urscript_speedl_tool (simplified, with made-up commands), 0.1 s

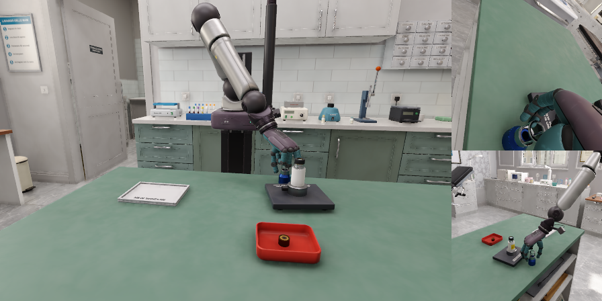R 186 251 719, 0 100 0, 76 0 -66, 44, tips 15 17 124, 24 76 126, 6 77 125, -10 40 66, -21 39 59. Camera 1131, 0 25 97, 100 -1 0

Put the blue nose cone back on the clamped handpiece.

speedl(in_tool([0.002, -0.001, 0.026, 0.00, 0.00, 0.00]), a=5)
rq_move(138)
set_thumb([0.000, 0.000, 0.000])
set_index([0.000, 0.000, 0.000])
set_middle([0.000, 0.000, 0.000])
set_ring([0.000, 0.000, 0.000])
set_little([0.000, 0.000, 0.000])
